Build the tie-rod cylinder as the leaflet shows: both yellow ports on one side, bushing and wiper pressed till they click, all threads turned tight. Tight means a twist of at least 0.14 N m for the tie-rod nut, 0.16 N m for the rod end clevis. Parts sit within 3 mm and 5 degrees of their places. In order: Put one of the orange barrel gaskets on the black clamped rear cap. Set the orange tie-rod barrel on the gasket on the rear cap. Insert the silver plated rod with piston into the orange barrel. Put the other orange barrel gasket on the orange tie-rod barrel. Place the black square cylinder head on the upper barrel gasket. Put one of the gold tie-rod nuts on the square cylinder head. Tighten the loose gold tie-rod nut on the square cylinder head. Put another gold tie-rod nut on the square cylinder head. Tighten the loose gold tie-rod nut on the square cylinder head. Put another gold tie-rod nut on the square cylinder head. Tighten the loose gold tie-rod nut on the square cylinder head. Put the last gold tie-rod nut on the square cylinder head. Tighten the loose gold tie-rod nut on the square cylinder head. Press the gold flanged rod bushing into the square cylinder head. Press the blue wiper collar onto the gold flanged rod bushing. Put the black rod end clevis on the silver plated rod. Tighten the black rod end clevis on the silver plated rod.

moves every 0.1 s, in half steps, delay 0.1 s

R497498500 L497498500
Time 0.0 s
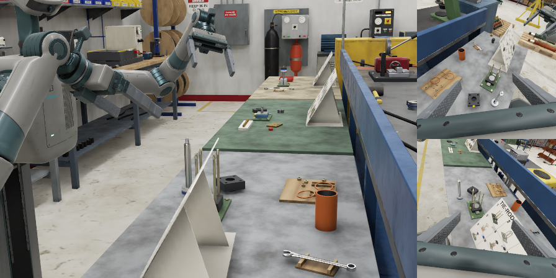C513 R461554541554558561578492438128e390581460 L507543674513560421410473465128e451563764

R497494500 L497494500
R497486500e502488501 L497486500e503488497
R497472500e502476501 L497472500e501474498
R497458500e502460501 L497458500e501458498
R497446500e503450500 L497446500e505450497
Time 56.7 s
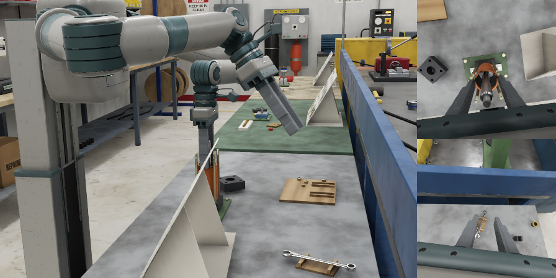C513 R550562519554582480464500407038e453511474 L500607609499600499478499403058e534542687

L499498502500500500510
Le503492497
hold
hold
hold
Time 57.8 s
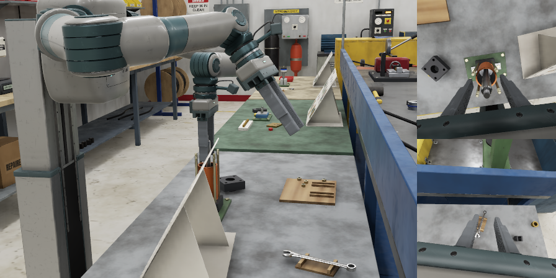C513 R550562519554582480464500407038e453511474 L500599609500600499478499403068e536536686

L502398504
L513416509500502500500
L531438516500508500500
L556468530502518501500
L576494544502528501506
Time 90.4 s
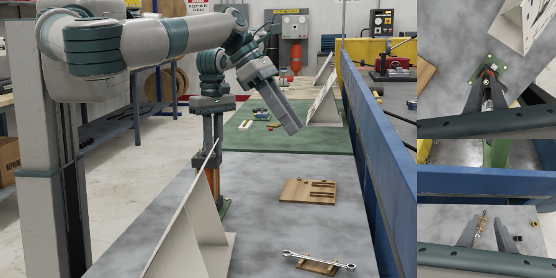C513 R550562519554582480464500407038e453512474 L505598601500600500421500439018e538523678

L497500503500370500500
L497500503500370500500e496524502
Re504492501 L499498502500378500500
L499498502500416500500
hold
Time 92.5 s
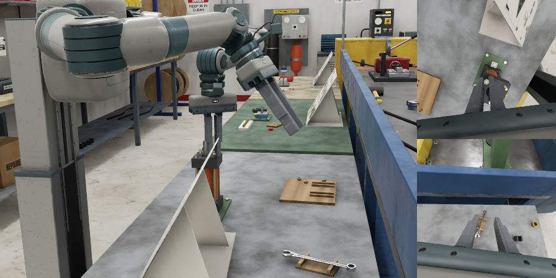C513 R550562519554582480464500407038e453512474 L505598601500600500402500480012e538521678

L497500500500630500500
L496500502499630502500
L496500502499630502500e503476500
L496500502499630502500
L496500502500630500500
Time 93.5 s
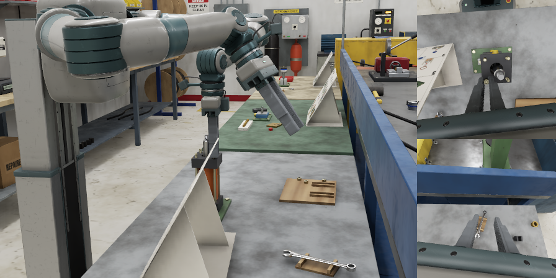C513 R550562519554582480464500407038e453512474 L505598601500600500524500597012e539511676

L496500502500630500500
L496500502500630500500
L496500502500628500500
L495500503500628500500
L495500503500630500500e500480494
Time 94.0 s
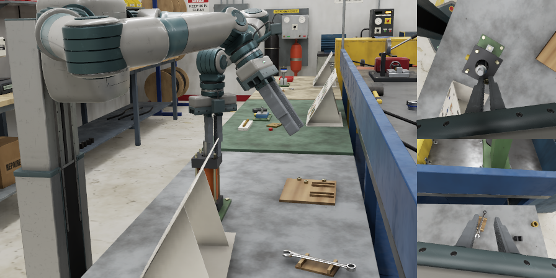C513 R550562519554582480464500407038e453512474 L505598600500600500595500532012e539508675

L497500503500622500500
L497500503500586500500
hold
hold
hold
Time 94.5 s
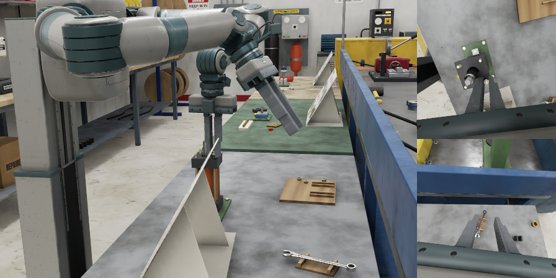C513 R550562519554582480464500407038e453511474 L505598600500600500594500466012e538504674

hold
L497500503500500500510
L497500503500500500506
hold
hold
L499498502500492500500
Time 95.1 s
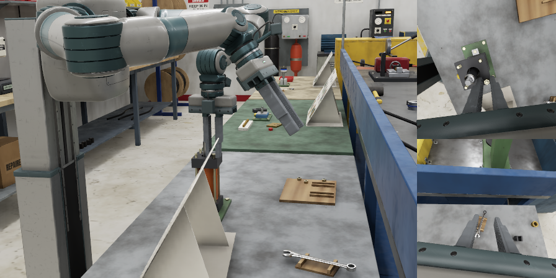C513 R550562519554582480464500407038e453511474 L505598601500600500594500465018e538504674

L499498502500454500500
L497498503500412500500
L497498503500384500500
L497498503500374500500
L499498502500370500500
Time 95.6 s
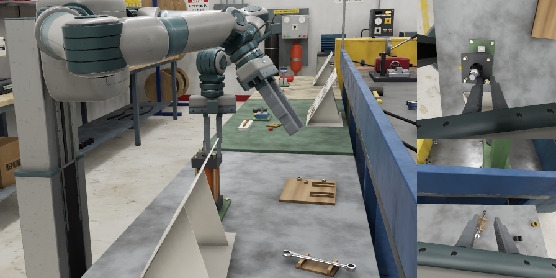C513 R550562519554582480464500407038e453511474 L505598601500600500600500508018e539506675

L499498502500370500500e500512503
L497498503500370500500
L499498502500370500500
L497498503500370500500
L499498502500372500500
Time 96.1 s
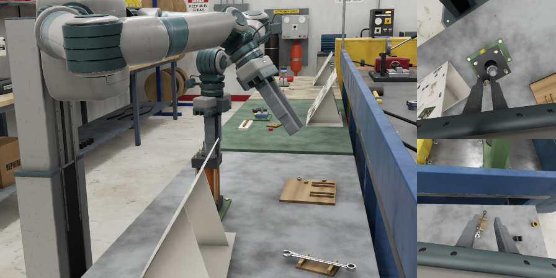C513 R550562519554582480464500407038e453511474 L504598601500600500547500588018e539510675

L499498504500372500500
L499498502500370500500
L497498503500370500500
L497500503500370500500e499520504
L499500502500370500500
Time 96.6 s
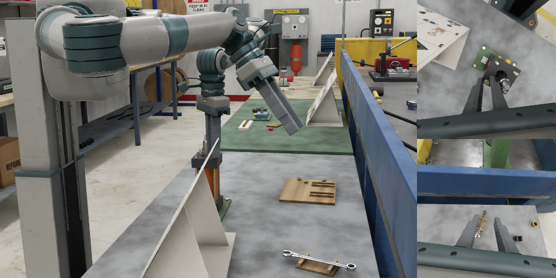C513 R550562519554582480464500407038e453511474 L505598601499600500450500587018e538515677

L499500502500370500500
L499498502500370500500
L499498504498372499500
L497498503498372499500
L497500503500370500500
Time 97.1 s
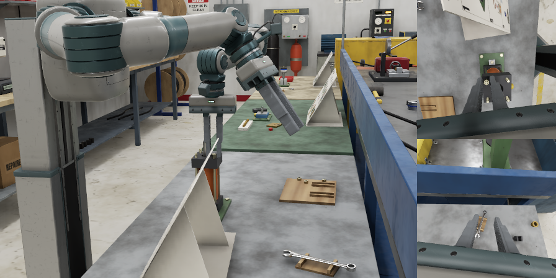C513 R550562519554582480464500407038e453511474 L505598600500600500400500504018e538520678

L499498502500370500500e496526502
L499498502500370500500
L499498502500372500500
L497498503500370500500
L497500503500370500500e494526500
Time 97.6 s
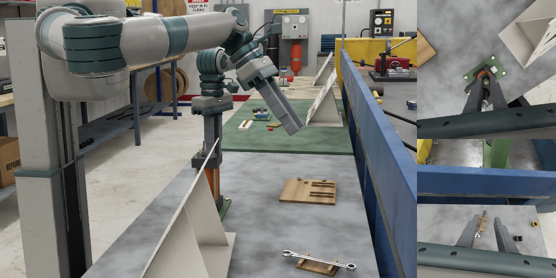C513 R550562519554582480464500407038e453511474 L505598600500600499443499418018e537527679

L497498503500378500500
L499498502500416500500
L499498502500458500500
hold
L497500503500498500482
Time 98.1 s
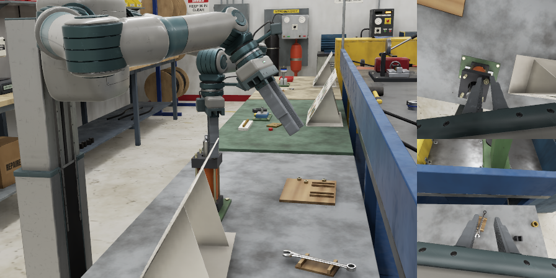C513 R550562519554582480464500407038e453511474 L505598601500600499516499401018e536531680

hold
hold
hold
L499498502500508500500
L499498502500544500500
L499500502500586500500
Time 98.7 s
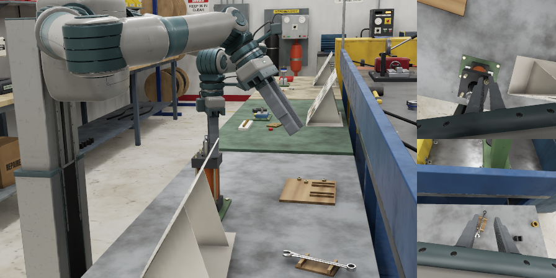C513 R550562519554582480464500407038e453511474 L505598601500600500516500401012e536531680

L499500502500616500500
L499498502500628500500
L499498502500630500500
L499500502498630499500e504470493
L497500500498630499500
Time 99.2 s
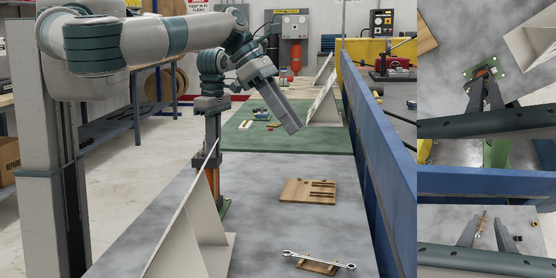C513 R550562519554582480464500407038e453511474 L505598601500600500438500421012e537526679

L497500500498630499500
L497500500500630500500
L497500500500630500500
L497500500500628500500
L497498500500628500500e502474494
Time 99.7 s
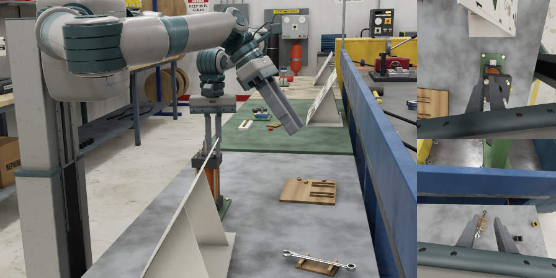C513 R550562519554582480464500407038e453512474 L505598601500600500401500510012e538520678

L496498502499630502500
L496500502499630502500
L496500502500630500500
L496500502500630500500
L496500502500630500500e501478496
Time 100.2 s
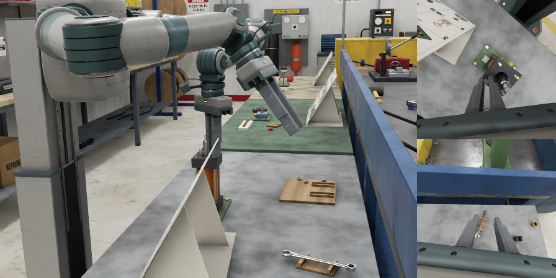C513 R550562519554582480464500407038e453512474 L505598601500600500455500589012e539515677

L496500502500630500500
L496500502500630500500
L496498502500630500500
L496498502500630500500
L495498503500630500500
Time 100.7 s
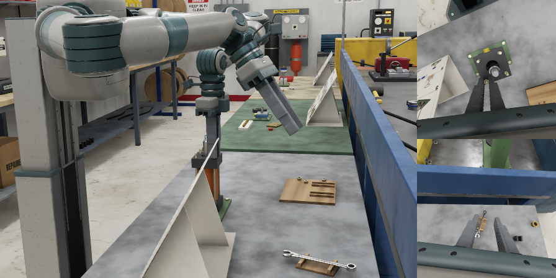C513 R550562519554582480464500407038e453511474 L505598601500600500552500586012e539510675

L495498503500630500500
L495500503500630500500e499482492
L495500503500630500500
L497500503500622500500
L497498503500584500500
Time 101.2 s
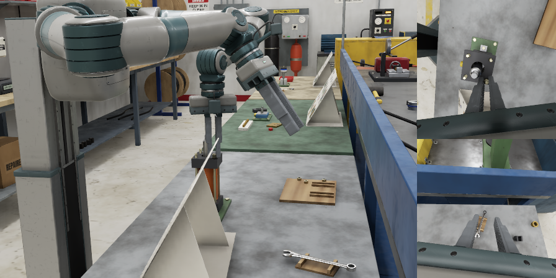C513 R550562519554582480464500407038e453511474 L505598600500600500600500502012e539506674

L497498503500542500500
hold
hold
hold
L497498503500500500510
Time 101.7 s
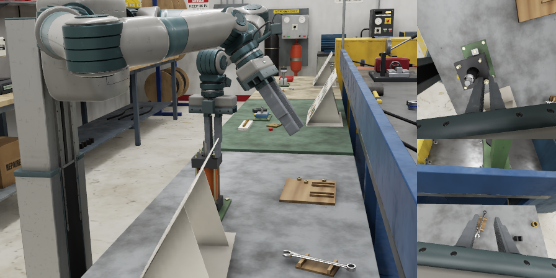C513 R550562519554582480464500407038e453511474 L505598600500600500594500465012e538505674

L497498503500500500506
hold
hold
L499500502500492500500
L499500502500454500500
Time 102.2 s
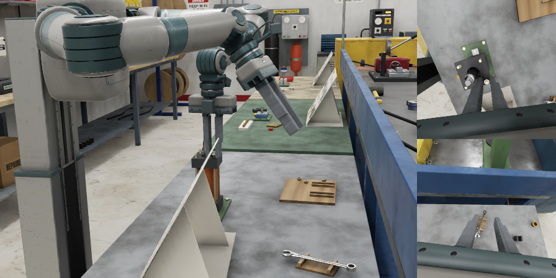C513 R550562519554582480464500407038e453511474 L505598601500600500594500465018e538505674

L497498503500412500500
L497498503500384500500e502510501
L497498503500374500500
L499498502500372500500
L499498502500370500500
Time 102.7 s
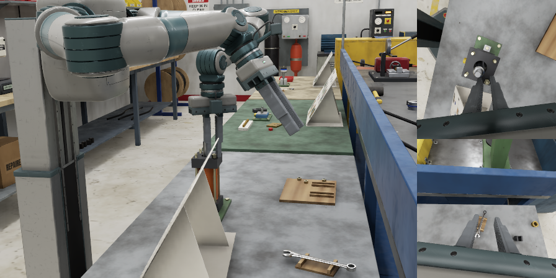C513 R550562519554582480464500407038e453511474 L505598601500600500593500536018e539506674

L499498502500370500500
L499500504500370500500
L497498503500370500500
L497498503500370500500
L497498503500370500500e499518502
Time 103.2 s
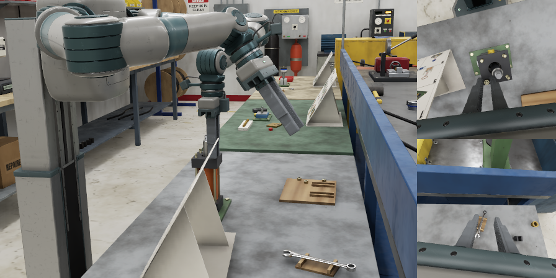C513 R550562519554582480464500407038e453511474 L505598601500600500519500598018e539511676

L499498502500372500500
L499498502500372500500
L499500502500370500500
L497500503498370499500
L499498504498370499500
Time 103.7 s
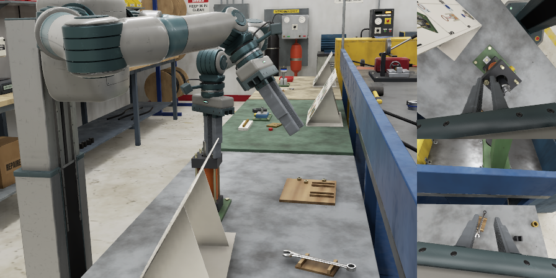C513 R550562519554582480464500407038e453512474 L505598600500600500427499568018e538516677

L497498503500370500500
L499498502500370500500e497522503
L499500502500372500500
L499500502500372500500
L497498503500370500500
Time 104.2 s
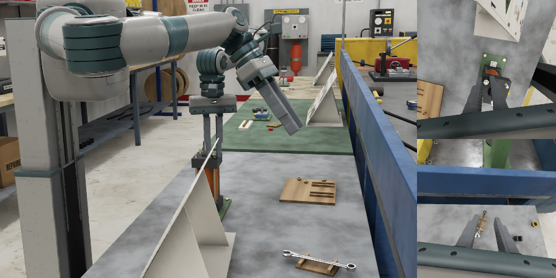C513 R550562519554582480464500407038e453511474 L505598601500600500403500475018e538521678

L499498502500370500500
L497498503500370500500
L499498502500370500500e494526500
L497500503500370500500
L499498502501378498500
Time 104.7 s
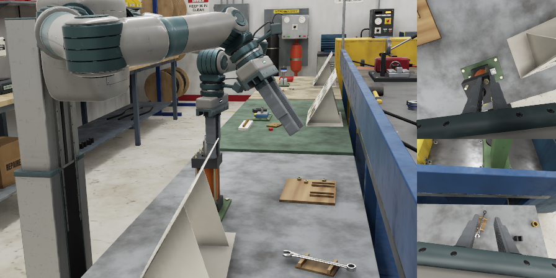C513 R550562519554582480464500407038e453511474 L505598600499600500470499405018e537528679

L497500503501416498500
L499498502
L497498503500488500500
L497498503500498500482
hold
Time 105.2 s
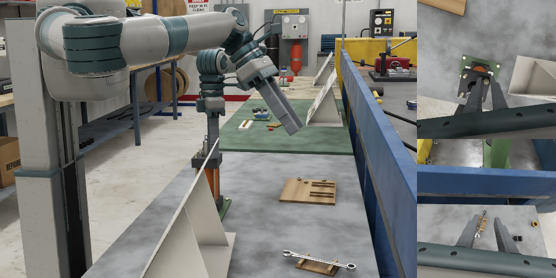C513 R550562519554582480464500407038e453511474 L505598601500600500517500401018e536532679

hold
hold
L499498502500508500500
L499500502500544500500
L499500502498586499500
L499500502498616499500
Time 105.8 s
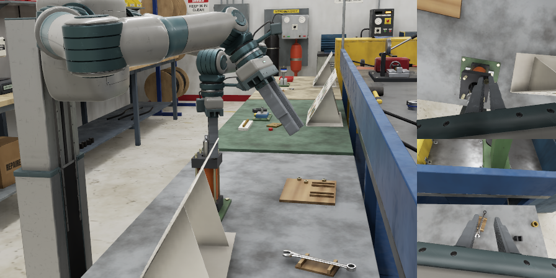C513 R550562519554582480464500407038e453511474 L505598601500600500501500400012e536531679

L499500502500628500500e508464499
L499500502500630500500
L499500502500630500500
L499500502498628499500
L497500500499630502500
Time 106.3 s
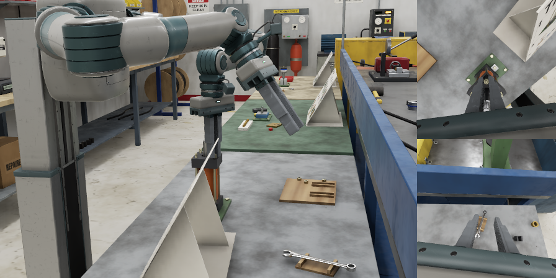C513 R550562519554582480464500407038e453511474 L505598601500600500418500443012e538524678

L497500500499630502500
L497500500499630502500
L497500500499630502500
L497500500500630500500e502474494
L496500499500630500500
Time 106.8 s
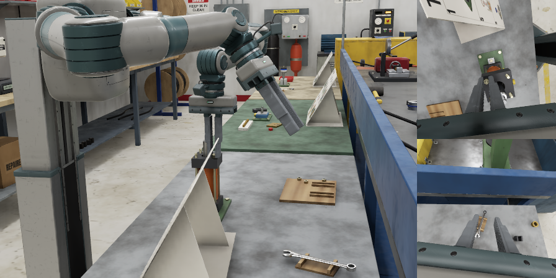C513 R550562519554582480464500407038e453511474 L505598601500600500408500539012e538519678

L494500500500628500500
L494500500499628502500
L494500500499630502500
L494500500499630502500e501476496
L494500500499630502500
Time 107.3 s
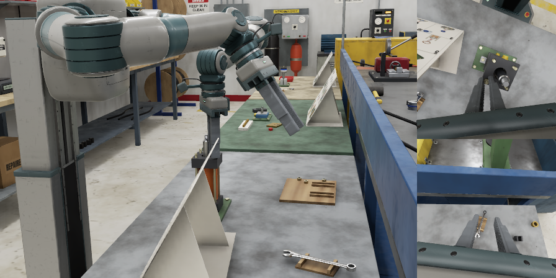C513 R550562519554582480464500407038e453511474 L505598601500600500484500599012e539514676

L493500502500630500500
L493500502500630500500
L495500503500630500500
L495500503500630500500
L495500503500630500500
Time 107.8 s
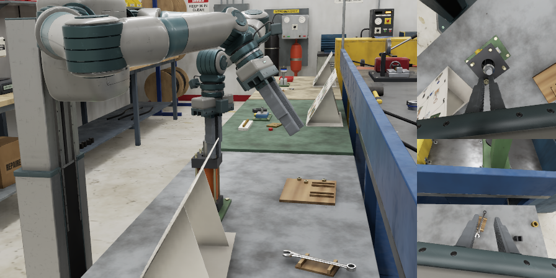C513 R550562519554582480464500407038e453511474 L505598600500600500575500566012e539509675

L495500503500630500500
L495500503500628500500
L496500505500620500500
L496500505500584500500e498488493
hold
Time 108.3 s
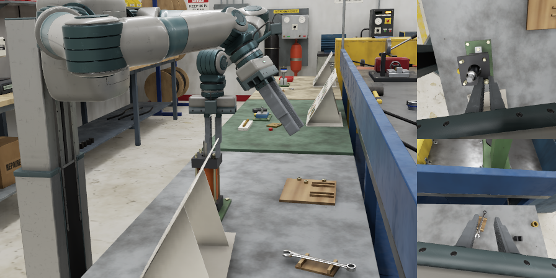C513 R550562519554582480464500407038e453511474 L505598600500600499597500476012e539506674

hold
hold
hold
L497498503500500500510
L497498503500500500506
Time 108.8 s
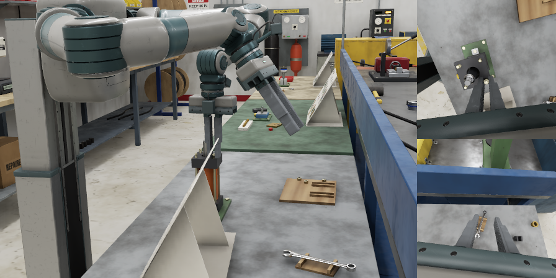C513 R550562519554582480464500407038e453512474 L505598600500600499594500466013e538504674

L497498503500492500500
L499498504501454498500
L500500503500412500500
L499500502500384500500
L499500502500374500500
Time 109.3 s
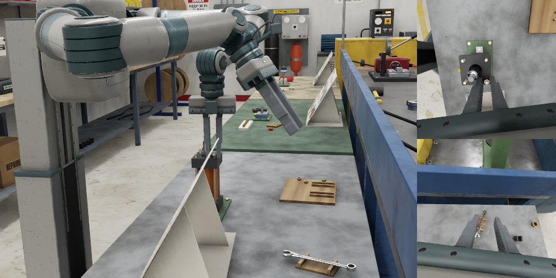C513 R550562519554582480464500407038e453512474 L505598601500600500600500498018e538505674

L497498503500370500500
L497498503500370500500e500518506
L497498503500370500500
L499498502500370500500
L499498502500370500500
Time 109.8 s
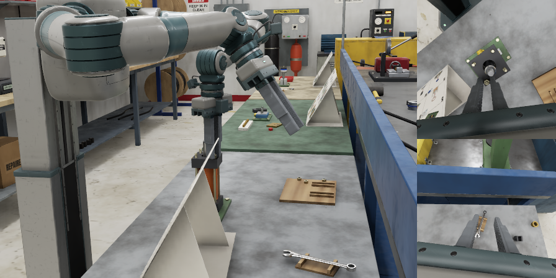C513 R550562519554582480464500407038e453511474 L505598601500600500555500583018e539509675

L499498502500370500500e500518506
L497500503500372500500
L497498503500372500500
L497498503500370500500
L497498503500370500500
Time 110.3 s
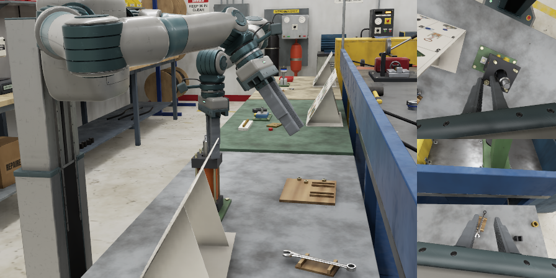C513 R550562519554582480464500407038e453511474 L505598601500600500459500591018e539514676

L499500502498370499500e499524507
L499498502498370499500
L499500502500370500500
L497498503500370500500
L499498502500372500500e498524506
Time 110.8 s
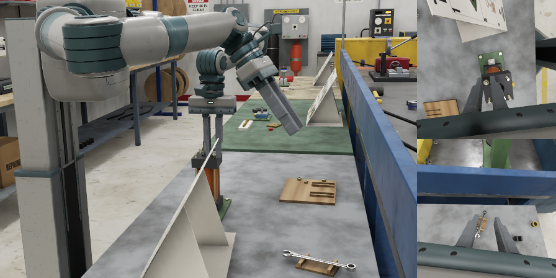C513 R550562519554582480464500407038e453511474 L505598600500600500401500514018e538519678

L497498503500372500500
L499498502500370500500
L497500503500370500500
L497500503500370500500
L499498502500372500500e496522502
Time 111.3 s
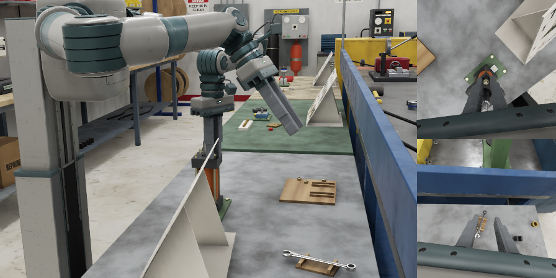C513 R550562519554582480464500407038e453511474 L505598601499600500435499424018e537526679

L499498502501370498500
L499498502501378498500
L497500503500416500500
L497500503500458500500
hold
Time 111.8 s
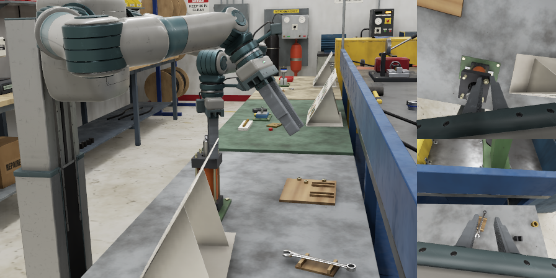C513 R550562519554582480464500407038e453511474 L504599600500600500515500401018e536531679

L499498502500498500482
L499498502
hold
hold
L499498502498508499500
L499498502498544499500
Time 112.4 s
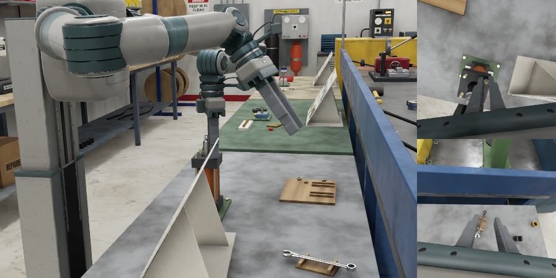C513 R550562519554582480464500407038e453511474 L505599601499600500517500401012e536531679

L499498502498586499500
L499498502498616499500
L499498502498626499500
L499498502498630499500
L499498502498630499500
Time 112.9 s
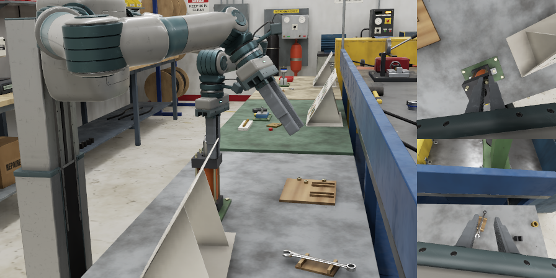C513 R550562519554582480464500407038e453511474 L505599601500600500447500415012e537528679

L499498502500630500500e505466494
L497498500500630500500
L497498500498630499500
L497498500498630499500
L497498500500630500500
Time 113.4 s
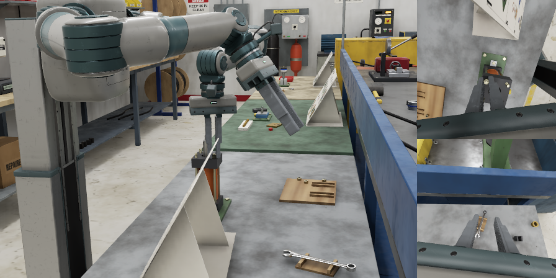C513 R550562519554582480464500407038e453512474 L505599601500600500400500499012e538521678

L497498500499630502500
L496498499499630502500
L494498500499630502500e501474493
L494498500499630502500
L494498500500630500500
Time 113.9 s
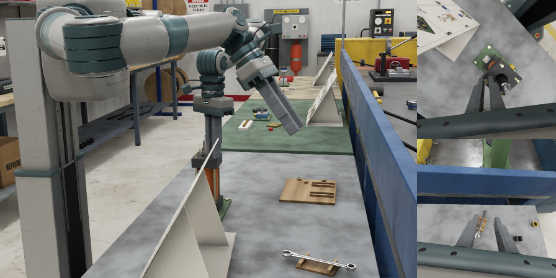C513 R550562519554582480464500407038e453512474 L505599601500600500446500584012e538515677

L494498500500630500500
L494498500500630500500
L493498502500630500500
L495498503500630500500
L495498503500630500500e500478494
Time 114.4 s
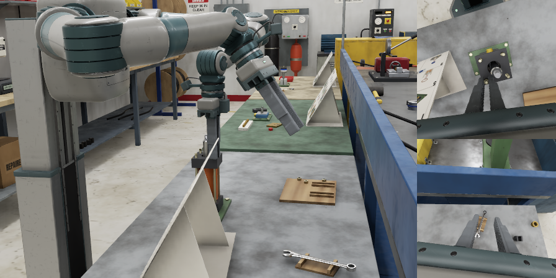C513 R550562519554582480464500407038e453512474 L505599601500600500543500590012e539511675

L495498503500630500500
L495498503500630500500
L495498503500630500500
L495498503500630500500
L496498505501622498500
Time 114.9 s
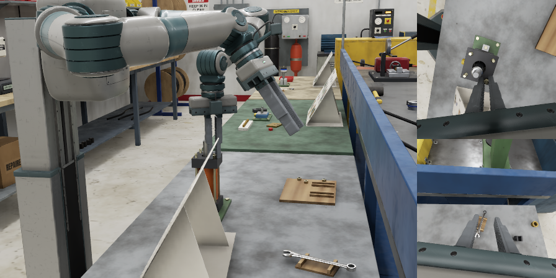C513 R550562519554582480464500407038e453511474 L505599600500600499599500512012e539506675

L496498505501586498500
hold
hold
hold
hold
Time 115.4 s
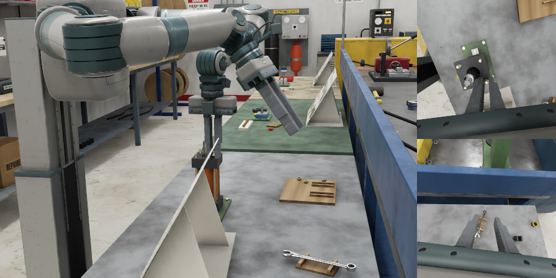C513 R550562519554582480464500407038e453511474 L505599600500600500594500466012e538504674

L497498503500502500510
L497498503500502500507
hold
hold
hold
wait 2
